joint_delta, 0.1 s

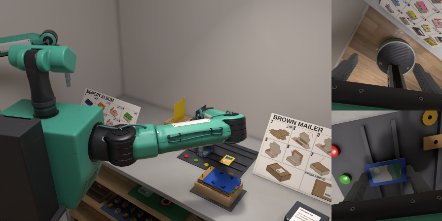R joints 93 64 -113 87 -88 70 -43, 594 -492 25, 1 -1 -100, 91 -42 1, 75. L joints 134 48 -104 114 -56 97 -116, 454 211 394, 0 0 -100, 0 -100 0, 110. Torso joints 596. Base. Camera -703 -574 893, 87 20 -44, 22 -98 0

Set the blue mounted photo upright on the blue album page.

R502501501501500503503492 B500500500
